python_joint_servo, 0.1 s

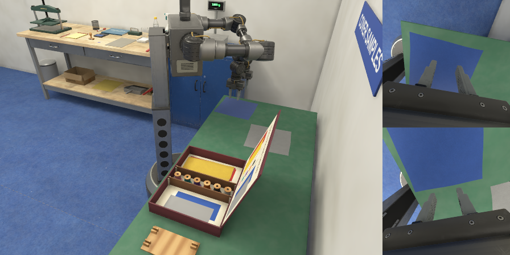R joints 88 3 -114 116 -69 -12 143, 368 -48 927, -1 0 -100, 85 -53 -1, 44. L joints 90 13 -115 102 -66 -5 55, 468 112 927, 0 1 -100, 85 -53 -1, 41. Torso joints 839. Base. Camera -81 -1604 1752, 9 83 -56, 99 -10 0
right.servo_j([1.538, 0.049, -1.985, 2.017, -1.202, -0.201, 2.496])
right.gripper.move(0.044)
left.servo_j([1.570, 0.235, -2.005, 1.782, -1.151, -0.085, 0.967])
left.gripper.move(0.041)
torso.move(0.839)
base.move(0.000, 0.000, 0.000)

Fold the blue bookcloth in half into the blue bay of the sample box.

right.servo_j([1.462, 0.036, -2.042, 1.942, -1.157, -0.268, 2.435])
left.servo_j([1.498, 0.225, -2.046, 1.721, -1.098, -0.140, 0.919])
left.gripper.move(0.044)
torso.move(0.840)
